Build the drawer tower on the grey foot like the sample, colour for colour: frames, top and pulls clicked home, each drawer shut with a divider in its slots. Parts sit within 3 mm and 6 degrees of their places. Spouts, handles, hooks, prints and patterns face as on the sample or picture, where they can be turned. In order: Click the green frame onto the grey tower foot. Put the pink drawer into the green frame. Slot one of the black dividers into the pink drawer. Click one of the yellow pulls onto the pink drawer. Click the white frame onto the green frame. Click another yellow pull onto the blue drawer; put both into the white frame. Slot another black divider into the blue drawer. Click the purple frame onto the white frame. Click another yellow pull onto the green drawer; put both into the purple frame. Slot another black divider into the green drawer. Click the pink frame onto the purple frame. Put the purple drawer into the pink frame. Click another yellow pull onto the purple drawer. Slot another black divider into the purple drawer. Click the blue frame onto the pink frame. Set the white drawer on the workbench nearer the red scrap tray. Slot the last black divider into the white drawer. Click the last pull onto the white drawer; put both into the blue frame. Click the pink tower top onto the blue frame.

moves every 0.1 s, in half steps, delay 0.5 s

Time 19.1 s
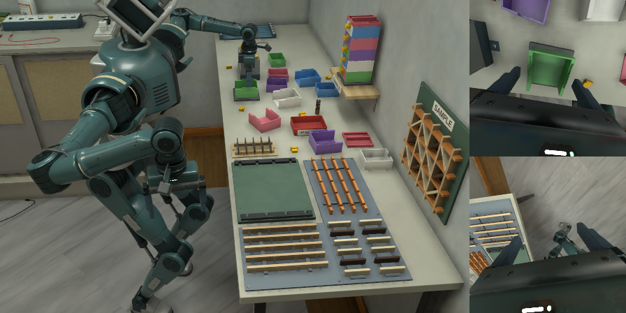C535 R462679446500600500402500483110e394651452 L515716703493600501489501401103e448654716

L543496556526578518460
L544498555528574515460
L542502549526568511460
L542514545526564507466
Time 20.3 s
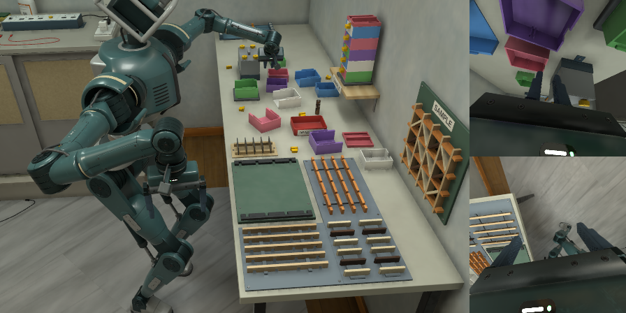C535 R463679446500600500402500483110e394651452 L538717733499579561400499499019e468654711

L499508506
L499518515
L498532526
L499540531
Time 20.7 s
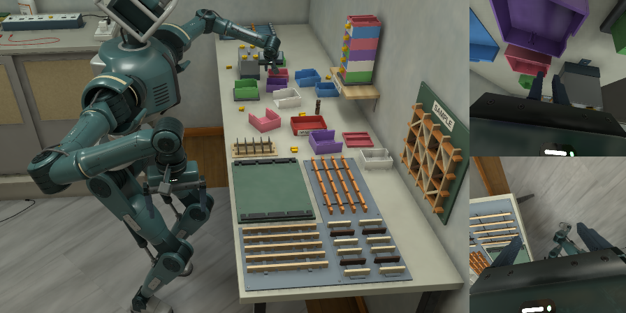C535 R463679446499600500402500483110e394651452 L539720733501579562400500501019e468654711

L500544534
L500542534502500501500
L499534527
L500524521
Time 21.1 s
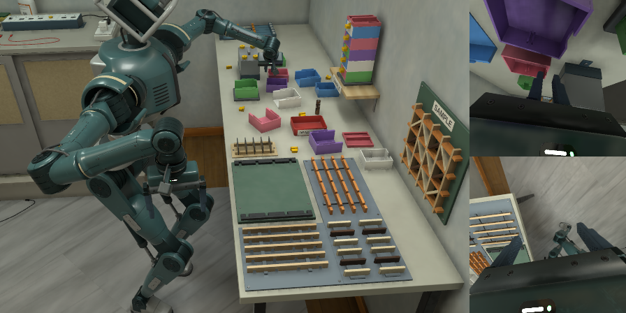C535 R463679446499600500402500483110e394651452 L539722735501579562400500501019e469655711

L501514512
L501508507
L499504502
hold
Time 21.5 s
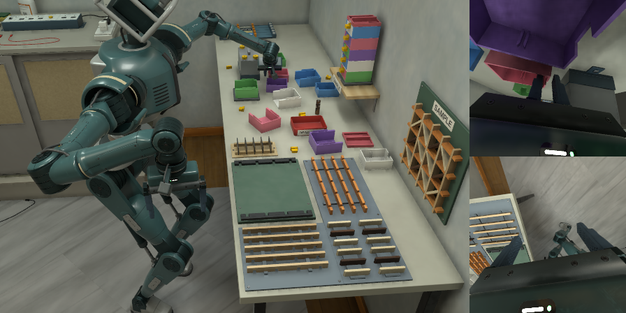C535 R463679446499600500402500483110e394651452 L539732743500578562400499501019e471656710

L500500500
L500500500500500500481
hold
hold
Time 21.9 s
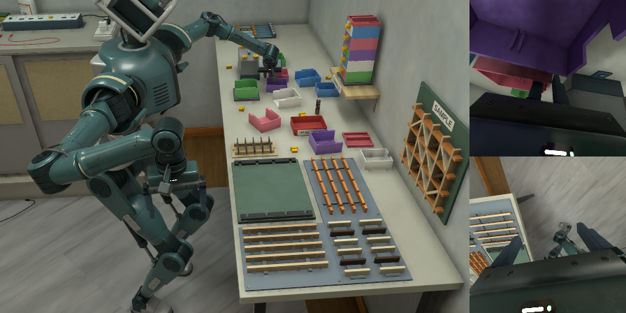C535 R463679446499600500402500483110e394651452 L539734744500578562400499501019e472657709

hold
hold
hold
L501482498
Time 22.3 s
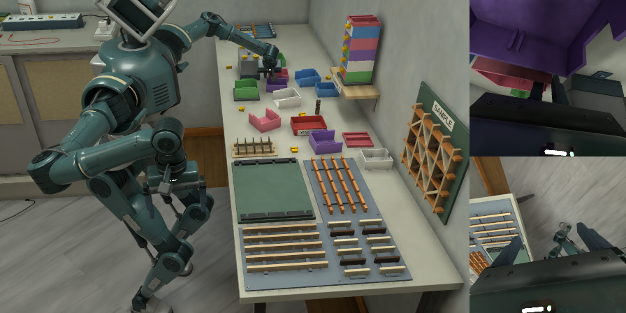C535 R463679446499600500402500483110e394651452 L539734744500578562400499501011e472657709

L502462492
L501436469498500499500
L499422443
L495422416498498499500
L486436398498496499500
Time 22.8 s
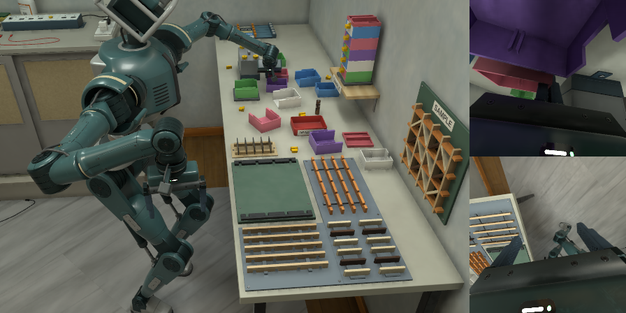C535 R463679446499600500402500483110e394651452 L539734744500578562400499501002e472657709

L470450389496496498500
L455462388496496498500
L437472397496496498500
L421480406496496498500
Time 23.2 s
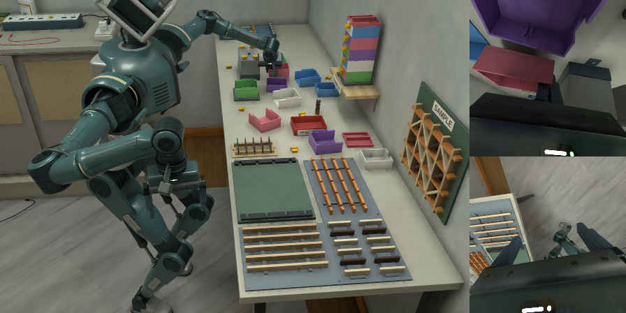C535 R463679446499600500402500483110e394651452 L539722738501579562400500501002e468655711

Re501500498 L401488421494496499500e453502512
L390494435496496500500e442506512
L386508451496496498500
L393522466496496498500
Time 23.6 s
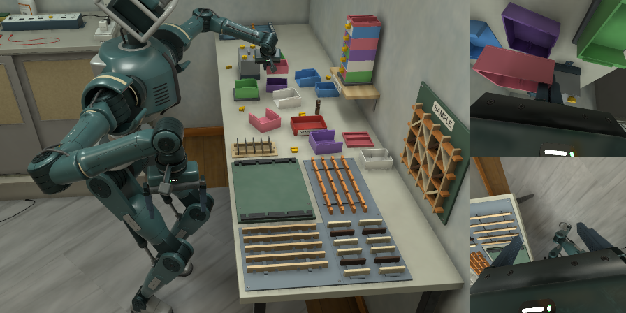C535 R463679446499600500402499483110e394651452 L532710713501580560400502499002e464653713

L424532481
L457536491
L484530496
L496520500
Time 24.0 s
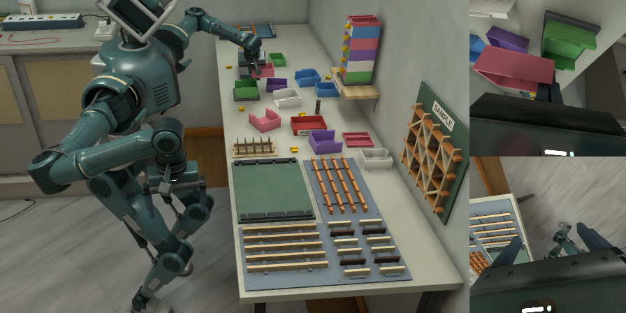C535 R463679446499600500402499483110e394651452 L511708698501581558400504497002e453653715

hold
hold
hold
hold
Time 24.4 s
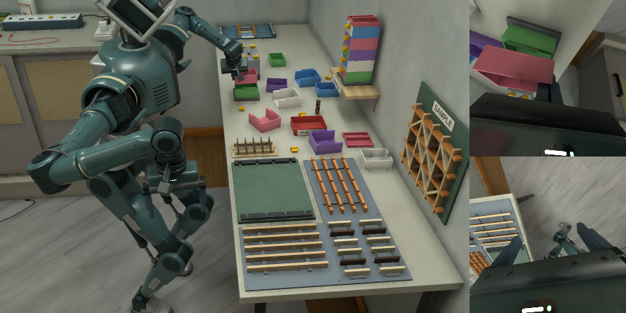C535 R463679446499600500402500483110e394651452 L498713695502582557400505496002e447653716

hold
L499500502
L501502507
L501502512
L501502512
L499502511
L501502512502500501500
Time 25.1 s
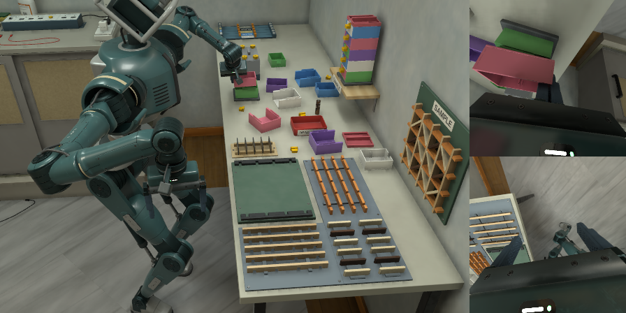C535 R463679446499600500402500483110e394651452 L498715695501582557400505495002e447652716

L501502512
L501502512
L501502512
L501502512
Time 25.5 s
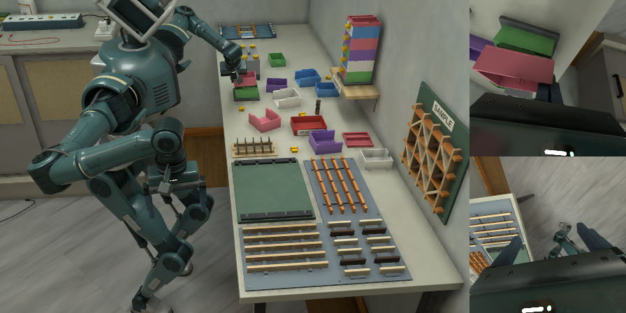C535 R463679446499600500402500483110e394651452 L498716697501582557400504495002e446652716

L501502512
L499502511
L499506506
L501510503
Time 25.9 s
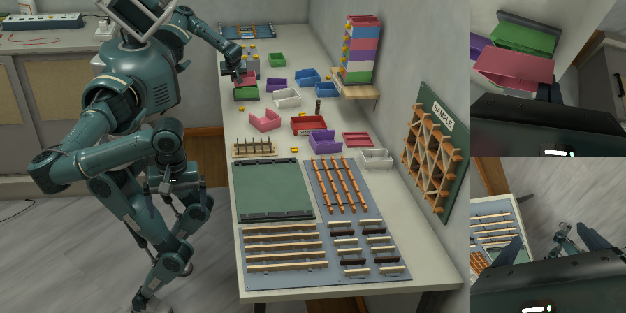C535 R463679446499600500402500483110e394651452 L498716699501582558400504496002e444652716

L500512500
L500512500
L499508502e502508501
L500506504
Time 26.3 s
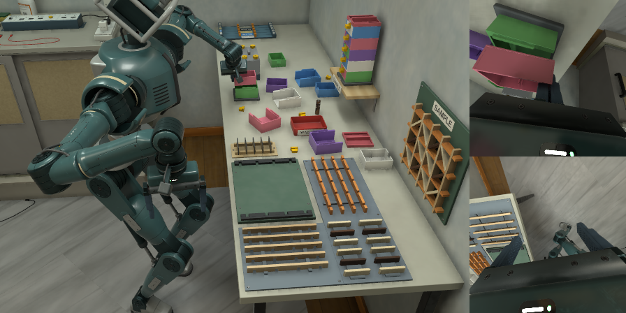C535 R463679446499600500402500483110e394651452 L498717702501582558400504495002e443651716

L501506503502500501500
L500510500504500502500
L501510498506500501500
L501510498509500500500
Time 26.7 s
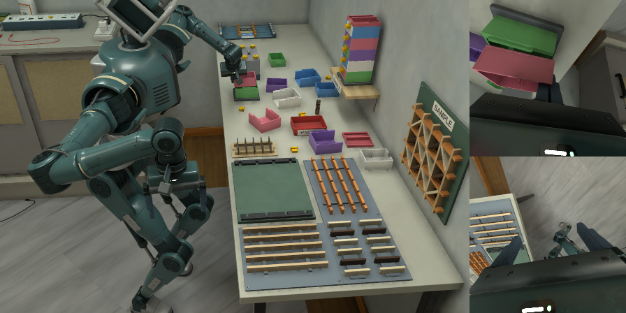C535 R463679446499600500402500483110e394651452 L498719702501582558400504495002e443651716

L499506497507500499500
hold
hold
hold
